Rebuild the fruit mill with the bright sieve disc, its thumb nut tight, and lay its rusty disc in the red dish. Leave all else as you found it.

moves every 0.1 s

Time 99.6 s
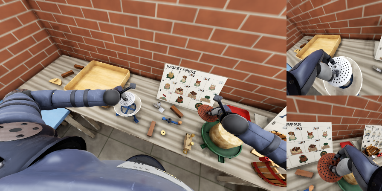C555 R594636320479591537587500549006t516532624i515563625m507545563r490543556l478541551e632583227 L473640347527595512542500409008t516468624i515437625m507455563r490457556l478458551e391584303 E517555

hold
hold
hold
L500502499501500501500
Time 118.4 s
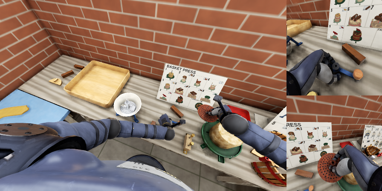C555 R594636320479591537587500549007t516532624i515562625m507545563r490543556l478541551e632583228 L549692329545587520541500409027t515482624i515424625m506456574r490460566l479461559e463622292 E517555

L500502500500500500500
Lt500496500i500505500
Lt499496500i499505500
Lt499496500i500505500
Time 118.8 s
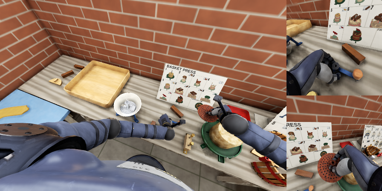C555 R594636320479591537587500549007t516532624i515562625m507545563r490543556l478541551e632583228 L549692330545587520541500409021t516479624i515429626m506456574r490460566l479461559e463622292 E517555

Lt499496500i500506500
Lt499495500i500507500
Li500504500
Lt500495500i500502499
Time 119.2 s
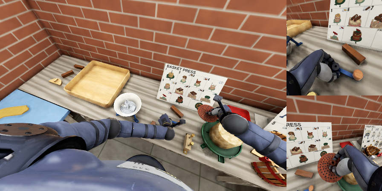C555 R594636320479591537587500549007t516532624i515562625m507545563r490543556l478541551e632583228 L549692330545587521541500409015t515474625i515432626m506456574r490460566l479461559e463622292 E517555

Lt500495500i500501499
Lt500499500i500503499
L499502501t500493498i501512497m500500499r500500499
L499499501t500486495i502520494m500500497r500500497l500500498e500498504
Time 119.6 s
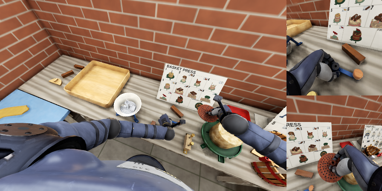C555 R594636320479591537587500549007t516532624i515562625m507545563r490543556l478541551e632583228 L549692329545587520541500409014t516472625i515432626m506456574r490460566l479461559e463622292 E517555

L499494501t501479493i504524492
L500485500t500481494i503519494m500500497r500500497l501500497
L500476500t501483495i502516495m500500497r500500497
L499464500t502490498i501509498m500500497l501499497
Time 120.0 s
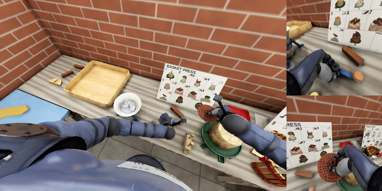C555 R594636320479591537587500549007t516532624i515562625m507545563r490543556l478541551e632583227 L549686329545587520541500409012t514473624i515435625m507456570r490460562l479461556e461621294 E517555

L496456501t502488497i502512497m500500497r500500497e487494514
L486456504t502485496i502514496m500500497l500500498e479493517
L474461507t502483495i502517495m500500497r500499497l500500498e470493516
L464468508t502481494i503518494m500500497e462492514
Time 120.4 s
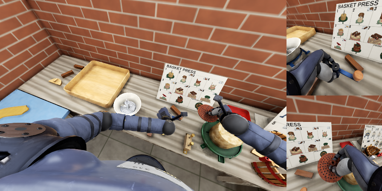C555 R594636320479591537587500549007t516532624i515562625m507545563r490543556l478541551e632583227 L543668331544587520541500409013t515473624i515435625m507456566r490460559l479460553e451619300 E517555

L458473509t503479493i504520493m500500497r500499498l500499498e458490512
L456475510t503478493i504521493m500499498r500499498e456488509
L456476510m500499498l500499499e456486508
L457476510r499499499l500499499e456484506
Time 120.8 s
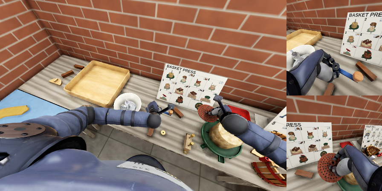C555 R594636320479591537587500549007t516532624i515562625m507545563r490543556l478541551e632583227 L524656335545587520541500409012t515472624i517435626m507455563r490459556l479459551e433614304 E517555

L457476510e457482504
L457475511e457479503
L456476510e457476501
L457476510e457473498
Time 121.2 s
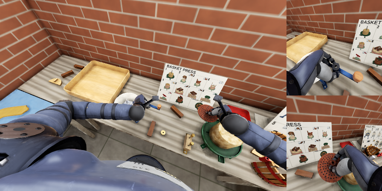C555 R594636320479591537587500549007t516532624i515562625m507545563r490543556l478541551e632583227 L505646339545587520541500409012t515472624i517435626m507455562r490458556l478459551e413604305 E517555

L457476510e458470496
L457476510e458467493
L456476510e458464490
L456477510e460460487
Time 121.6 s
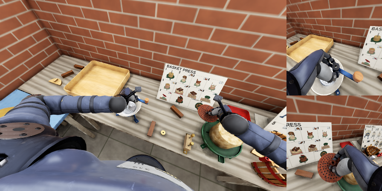C555 R594636320479591537587500549007t516532624i515562625m507545563r490543556l478541551e632583227 L488637343545587520541500409012t515472624i517435626m507455562r490458556l478459551e394590302 E517555

L458483509e464461484
L472504506e479479486
L487525502t504479493r500499500e494499491
L496528501
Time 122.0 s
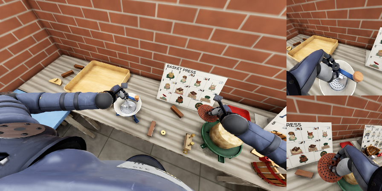C555 R594636320479591537587500549007t516532624i515562625m507545563r490543556l478541551e632583228 L473637347545587520541500409012t515472624i517435626m507455562r490458556l478459551e385581297 E517555

Rt500511497i502489497 L499520501
L500509500
hold
hold
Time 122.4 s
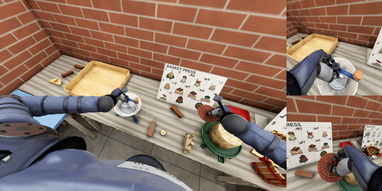C555 R594636320479591537587500549007t514532624i516563625m507545563r490543556l478541551e632583227 L473642347545587520541500409012t516472624i517435626m507455562r490457556l478459551e385583296 E517555

hold
hold
hold
hold
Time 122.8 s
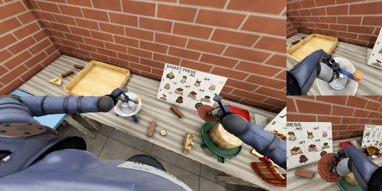C555 R594636320479591537587500549007t514532624i516563625m507545563r490543556l478541551e632583227 L473642346545587520541500409012t516472624i517435626m507455562r490457556l478459551e385583296 E517555

hold
L499501499500498500500
L498503499500496500500
Rt502511497 L499505499
L499506500500498500500
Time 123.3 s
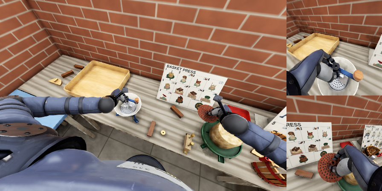C555 R594636320479591537587500549007t514532624i516563625m507545563r490543556l478541551e632583227 L473644346544587522544500410012t516472624i517435626m507455562r490457556l478459551e386584296 E517555

L499506500
L500506499
L500506499
L500507500
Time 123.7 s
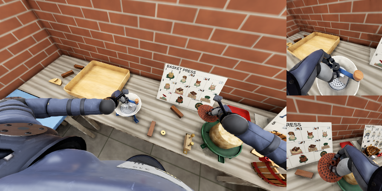C555 R594636320479591537587500549007t515532624i516563625m507545563r490543556l478541551e632583227 L473647346544587522545500411012t516472624i517435626m507455562r490457556l478459551e387586295 E517555

L500506500
L500505499
Rt503511497 L500503499
Lt504479493
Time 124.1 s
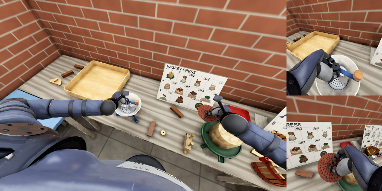C555 R594636320479591537587500549007t515532624i516563625m507545563r490543556l478541551e632583227 L473649346544587522545500411012t516472624i517435626m507455562r490457556l478459551e387587295 E517555

hold
hold
hold
L499501500500501500500
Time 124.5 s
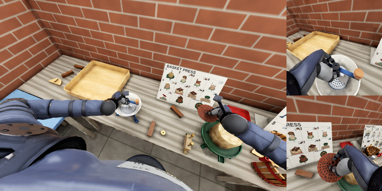C555 R594636320479591537587500549007t516532624i516562625m507545563r490543556l478541551e632583227 L473649346544587522545500411012t518472624i517435626m507455562r490457556l478459551e387587295 E517555

L499503501
L499505500
L500506500
L501507500
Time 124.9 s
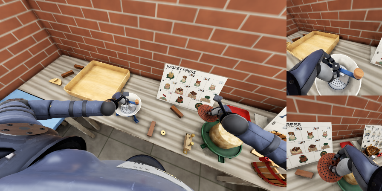C555 R594636320479591537587500549007t516532624i516562625m507545563r490543556l478541551e632583227 L472651347544587522545500411012t518472624i517435626m507455562r490457556l478459551e387588295 E517555

L500507500
L500505499
L500501499
hold
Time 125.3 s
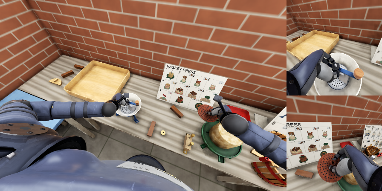C555 R594636320479591537587500549007t516532624i516562625m507545563r490543556l478541551e632583227 L473654347544587522545500411012t518472624i517435626m507455562r490457556l478459551e388589294 E517555

hold
Lt501484496i501516495
L500499500t500495499i500506499
Lt500501500i500499500
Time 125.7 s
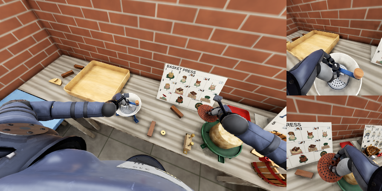C555 R594636320479591537587500549007t516532624i516562625m507545563r490543556l478541551e632583227 L473653347544587522545500411013t518473624i516434626m507455562r490457556l478459551e388589294 E517555

L500498500t500502500i501498500
L500490500t501503500i501497500
L500481500t501503500i501496500
L500474500t499507500i500492500m500501505r500500503l500500503e495487505
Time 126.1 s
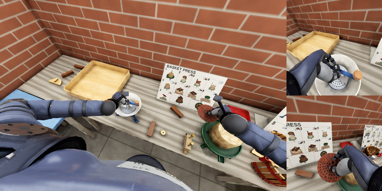C555 R594636320479591537587500549007t516532624i516562625m507545563r490543556l478541551e632583227 L473649347544587522545500411018t518476624i517431626m507455562r490457556l478459551e387587295 E517555

L500469500t498506500i499494500m500501506r500501504l500501503e494484506
L500473500t497505500m500500507r500502507l501502506
L500481500t498502500i499499500m499500506l500501503
L500490499m499500505r500499503l500500502
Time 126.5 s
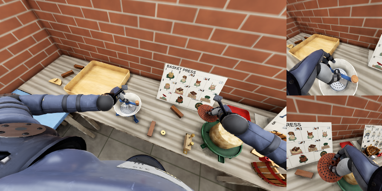C555 R594636320479591537587500549007t516532624i516562625m507545563r490543556l478541551e632583228 L473638347544587522545500411027t516482624i516425626m506456571r490459563l478460556e385582297 E517555

Lr500500502l500500502
L500500500m500500502r500500502
hold
Ll501500501
Lt500503501i500495501m500500505
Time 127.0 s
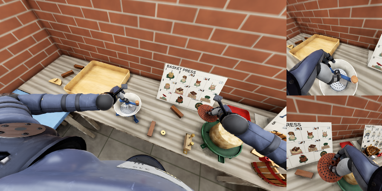C555 R594636320479591537587500549007t516532624i516562625m507545563r490543556l478541551e632583227 L473637347544587522545500411028t515482624i516424626m506456574r490459565l479460559e385582297 E517555

Lt499512501i501486501m499498520l501500501
Lt500522500i504481500m499477541
Lt500525498i506478498m499445543r500501501
Lt500518497i505486498m501447527
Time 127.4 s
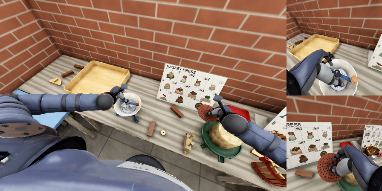C555 R594636320479591537587500549007t516532624i516562625m507545563r490543556l478541551e632583227 L473637347544587522545500411083t515507624i520399626m505419623r490460566l479461559e385582297 E517555

Li504491498m501462507
Lt500503499m501484500
hold
hold
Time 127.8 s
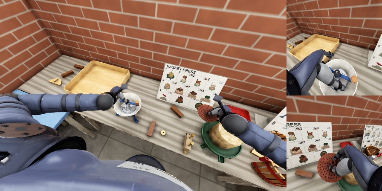C555 R594636320479591537587500549007t516532624i516562625m507545563r490543556l478541551e632583227 L473637347544587522545500411096t515512623i523394624m506394625r490460566l479461559e385582297 E517555

L500489500500501500500t500490502i500504501m500505500
L504481499500502501500t500482502i500512501m500512500
L519489496499510504500i500513501m500512500
L536503493498519506500t500489500i501511500m500512500
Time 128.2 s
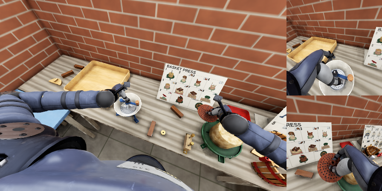C555 R594636320479591537587500549007t516532624i516562625m507545563r490543556l478541551e632583228 L478633345543589516535501406074t515496625i523407626m506406625r490460566l479461559e386581299 E517555

L544514492498523508500t500490500i501511500m500512500
L546519491499524509500t500488500i500511500m500512500e530518521
L546520487499525509500t500495500i500511500m500512500e532516521
L545519483500525509500t500497500i500505500m500505500e533515519
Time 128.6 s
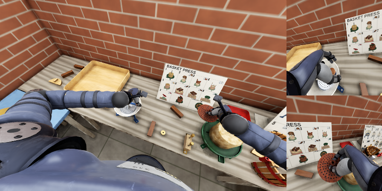C555 R594636320479591537587500549007t516532624i516562625m507545563r490543556l478541551e632583227 L498641340533594500498501400050t515485625i524421626m506421625r490460566l479461559e399589307 E517555

L543520479501525509500t500498500i500505500m501505500e533515517
L542520477502525509500e534513515
L540520475502525508500t500500499i500502500m500501500e534512513
L538520472503525508500t501492498i500505499m500505499r500500498l500500499e535511511
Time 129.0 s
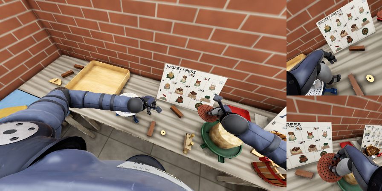C555 R594636320479591537587500549007t516532624i516562625m507545563r490543556l478541551e632583227 L516650329518598493460501408045t515484624i524424626m506424625r490460566l479461559e414595314 E517555

L536521468504525508500t500498500i500501500m499500500r500500499l500501500e535511509
L534520465505525507500i500499500m500499500e535510507
L531521464505524507500r500500501l500500501e535510504
L528523464505523506500t500501500i500499500e534511501
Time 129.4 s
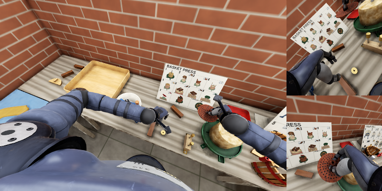C555 R594636320479591537587500549007t516532624i516562625m507545563r490543556l478541551e632583228 L530660314504600496429500429043t515482625i524424625m506424625r490460566l479461560e430600317 E517555

L522532471504518504500e528513496
L515540481503512503500e520515491
L507541490e512515488
L501538497e505513488
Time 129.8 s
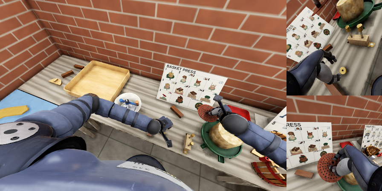C555 R594636320479591537587500549007t516532624i516562625m507545563r490543556l478541551e632583228 L536675307499600500419499441043t515482624i524424625m506424625r490460566l479461560e440606314 E517555

L499528499500500499500
L499517500
L499508500
L500502500500500500500
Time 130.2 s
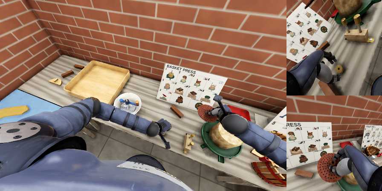C555 R594636320479591537587500549007t516532624i516562625m507545563r490543556l478541551e632583228 L535684307500600500419500441043t515482624i524424625m506424625r490460566l479461560e440609311 E517555

hold
hold
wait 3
L499509500
L499517500
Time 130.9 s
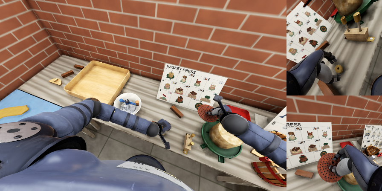C555 R594636320479591537587500549007t516532624i516562625m507545563r490543556l478541551e632583227 L535686307500600500419500441043t515482624i524424625m506424625r490460566l479461560e441610311 E517555

L499517499
L500512499
L499507500
hold
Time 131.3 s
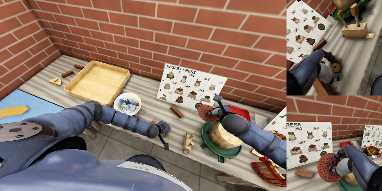C555 R594636320479591537587500549007t516532624i516562625m507545563r490543556l478541551e632583228 L535691307500600500419500441043t515482624i524424625m506424625r490460566l479461560e442612308 E517555

hold
hold
L500500500t500495500i500505500m500505500
L500501500
Lt500495500i500505500m500505500
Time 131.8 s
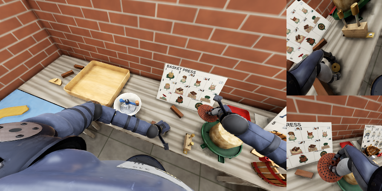C555 R594636320479591537587500549007t516532624i516562625m507545563r490543556l478541551e632583227 L535691307500600500419500441035t515478624i524429625m506428625r490460566l479461560e441612308 E517555

Lt500496500i500505500m500505500
Lt500496500i500505500m500505500
Lt500496500i500505500m500505500
Lt500501500i500501500m500505500
Lt500493498i499504499m500503499r500500499l500500499
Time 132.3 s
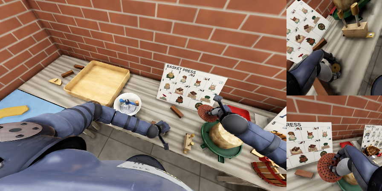C555 R594636320479591537587500549007t516532624i516562625m507545563r490543556l478541551e632583227 L535691307500600500419500441028t515476625i524433626m506433626r490460566l479461560e441612308 E517555

Lt501484496i499507498m500505498r500500497l501500497
Lt502477493i499510497m499508496
L500496500t502479494r500500497l501499497
L500492500t502479494i498511497m500510496r500500497
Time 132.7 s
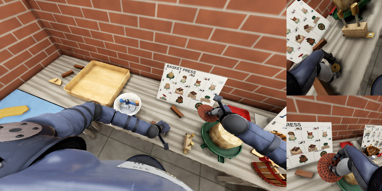C555 R594636320479591537587500549007t516532624i516562625m507545563r490543556l478541551e632583227 L535691307500600500419500441025t515473624i524434625m506434625r490460563l479461557e441612308 E517555

L500483500r500500497l500500498e498493508
L500474499r500500497l500500498e497490511
L498462500500499500500e494487513
L493454501500497500500r500499497l500499498e489485513
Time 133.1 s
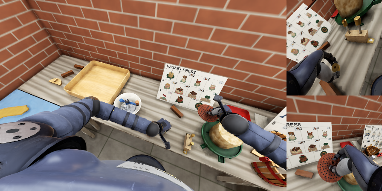C555 R594636320479591537587500549007t516532624i516562625m507545563r490543556l478541551e632583227 L535679307500600500420500440025t515473624i523434625m507434625r490460560l479460554e439608313 E517555

L480455504500491500500e480487508
L467462506500484500500e472491502
L458468508500479500500r500499498l500499498e468493497
L454473510500477501500
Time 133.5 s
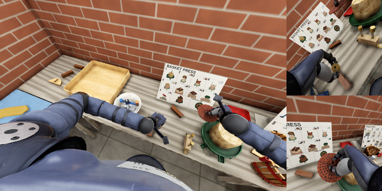C555 R594636320479591537587500549007t516532624i516562625m507545563r490543556l478541551e632583227 L522662309501600500434500425025t515473624i523434625m507434625r490459557l478459552e428603314 E517555

L454474513500476501500
L455475517500475500500r499498499
L456474521500474500500e473487496
L458474524500474501500e476485499
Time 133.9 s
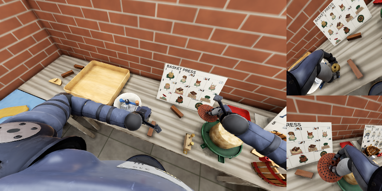C555 R594636320479591537587500549007t516532624i516562625m507545563r490543556l478541551e632583228 L503650316501600500466500406025t515473624i523434625m507434625r490457556l478458551e414599311 E517555

L461474528500475501500e480485499
L463474531500475501500e482485500
L465474534500475501500e485484502
L468474537500475501500e489484504
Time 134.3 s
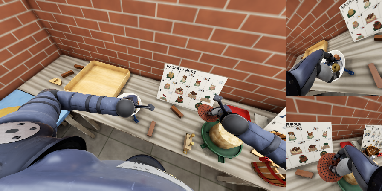C555 R594636320479591537587500549007t516532624i516562625m507545563r490543556l478541551e632583227 L486639330501600500503500400025t515473624i523434625m507434625r490457556l478458551e406592311 E517555

L471475539500476500500
L474480538500477500500
L481501528500483501500
L488522517500490501500
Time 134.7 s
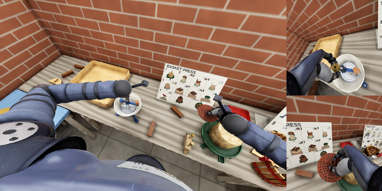C555 R594636320479591537587500549007t516532624i516562625m507545563r490543556l478541551e632583227 L475633345501600500535499406025t515473624i523434625m507434625r490457556l478458551e403588312 E517555

L495528507
L498521501
L500511499
hold
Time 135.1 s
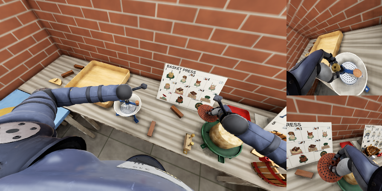C555 R594636320479591537587500549007t516532624i516562625m507545563r490543556l478541551e632583227 L474642347500600500538500408025t515473624i523434625m507434625r490457556l478458551e403591310 E517555

hold
hold
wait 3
L500503501
L500506501
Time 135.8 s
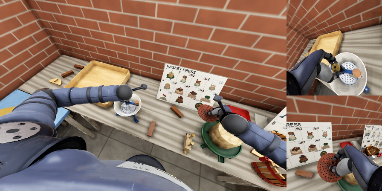C555 R594636320479591537587500549007t516532624i516562625m507545563r490543556l478541551e632583227 L474643347500600500538500408025t515473624i523434625m507434625r490457556l478458551e403591310 E517555

L500506501
L500505500
L500503500
Le500498502
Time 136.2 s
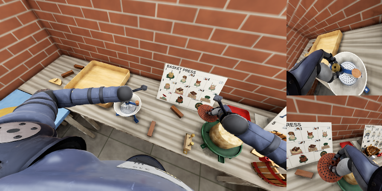C555 R594636320479591537587500549007t516532624i516562625m507545563r490543556l478541551e632583227 L474645347500600500538500408025t515473624i523434625m507434625r490457556l478458551e404592309 E517555

hold
hold
L500501500t502475492i499514496m499512496
L500502500t504463484i498520493m499518492r500500501
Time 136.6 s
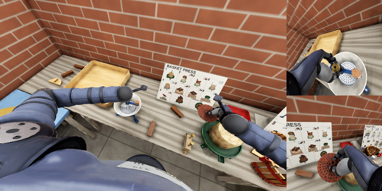C555 R594636320479591537587500549007t516532624i516562625m507545563r490543556l478541551e632583227 L474645347500600500538500408024t515473624i524434625m506434625r490457556l478458551e403591310 E517555

L500502499t504461482i497521492
L501502499500502500500t505460481i496521492m499519491
L501501500500515500500t505460482r500500499
L500501500500531499500
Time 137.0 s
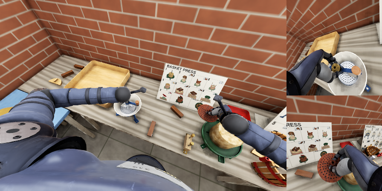C555 R594636320479591537587500549007t516532624i516562625m507545563r490543556l478541551e632583227 L474646347500600500523500403024t514473624i523434625m506434625r490457556l478458551e401590309 E517555

L501500499500543499500
L501500499500549500500e467466488
L501500499500551500500
L501500499499551499500
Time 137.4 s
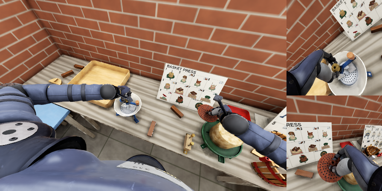C555 R594636320479591537587500549007t516532624i516562625m507545563r490543556l478541551e632583227 L474646347499600500460500408023t514472624i523434625m506435625r490457556l478458551e389577304 E517555

L501500499499544499500e488473498
L501500499500536499500
L501500498500533499500e501476510
L501500498500531499500e507477515
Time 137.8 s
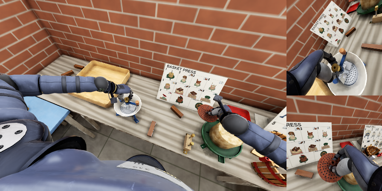C555 R594636320479591537587500549007t516532624i516562625m507545563r490543556l478541551e632583227 L474646347500600500413500451023t513472624i523434625m506434625r490457556l478458551e386566305 E517555

L501500499500529500500t508460481i498522492
L501500499500528500500
L501500499499527500500
L501500498499531500500e512502512
